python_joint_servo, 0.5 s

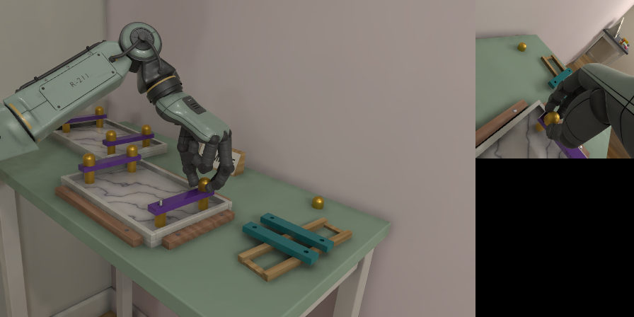R joints 3 18 102 -35 -98 53, 627 -139 935, 2 -4 -100, 38 -92 4, 16, tips 14 38 148, 32 72 150, 6 75 150, -13 52 67. Torso joints 686. Camera 152 -648 1228, 70 63 -33, 69 -72 9
arm.servo_j([0.053, 0.311, 1.773, -0.614, -1.709, 0.923])
arm.gripper.move(0.016)
arm.move_thumb(0.014, 0.038, 0.148)
arm.move_index(0.032, 0.072, 0.150)
arm.move_middle(0.006, 0.075, 0.150)
arm.move_ring(-0.013, 0.052, 0.067)
torso.move(0.686)

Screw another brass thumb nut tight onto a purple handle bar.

arm.servo_j([0.053, 0.314, 1.769, -0.621, -1.717, 0.929])
arm.gripper.move(0.037)
arm.move_thumb(0.018, 0.026, 0.148)
arm.move_index(0.031, 0.086, 0.149)
arm.move_middle(0.007, 0.086, 0.149)
arm.move_ring(-0.013, 0.049, 0.074)
